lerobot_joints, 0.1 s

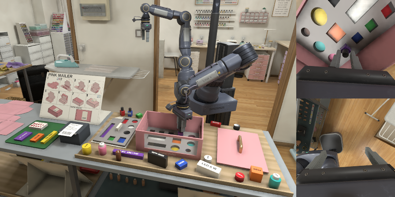R joints 26 -3 24 78 -19 104 -6, 345 -342 433, 0 0 -100, 0 -100 0, 110. L joints -101 -35 -117 111 -62 60 25, 360 413 75, 0 0 -100, 18 -98 0, 26. Torso joints 563. Base. Camera 788 1271 655, -25 -88 -40, -96 28 0
{"right_j1.pos": 25.7, "right_j2.pos": -3.3, "right_j3.pos": 24.0, "right_j4.pos": 78.1, "right_j5.pos": -19.2, "right_j6.pos": 103.6, "right_j7.pos": -6.4, "right_grip.pos": 100, "left_j1.pos": -101.1, "left_j2.pos": -35.4, "left_j3.pos": -117.5, "left_j4.pos": 111.5, "left_j5.pos": -61.6, "left_j6.pos": 59.7, "left_j7.pos": 24.8, "left_grip.pos": 24, "t1.pos": 562.8, "forward.pos": 0.0, "left.pos": 0.0, "turn_left.pos": 0.0}

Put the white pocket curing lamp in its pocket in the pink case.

{"right_j1.pos": 25.7, "right_j2.pos": -3.3, "right_j3.pos": 24.0, "right_j4.pos": 78.1, "right_j5.pos": -19.2, "right_j6.pos": 103.6, "right_j7.pos": -6.4, "right_grip.pos": 100, "left_j1.pos": -98.2, "left_j2.pos": -31.8, "left_j3.pos": -112.9, "left_j4.pos": 110.0, "left_j5.pos": -56.6, "left_j6.pos": 63.0, "left_j7.pos": 20.2, "left_grip.pos": 24, "t1.pos": 562.9, "forward.pos": 0.0, "left.pos": 0.0, "turn_left.pos": 0.0}
